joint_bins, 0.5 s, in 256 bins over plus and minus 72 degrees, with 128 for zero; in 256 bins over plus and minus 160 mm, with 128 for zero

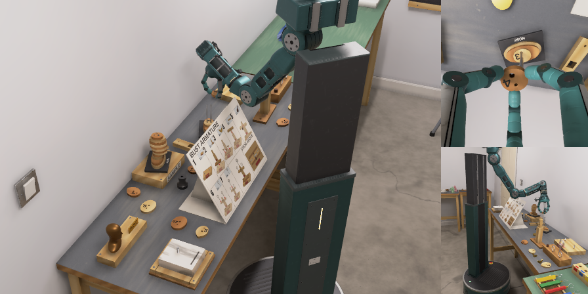R joints -26 28 89 -44 -106 -104, 528 135 195, 10 1 -99, -43 90 -3, 34, tips 0 -25 151, 21 12 151, -22 13 151. Torso joints 826. Base. Camera -1429 841 1409, 76 -28 -58, -35 -94 0

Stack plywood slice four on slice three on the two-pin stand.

125 142 93 131 128 145 33 128 128 128 128 128 128 128 128 128 128 128 128 128
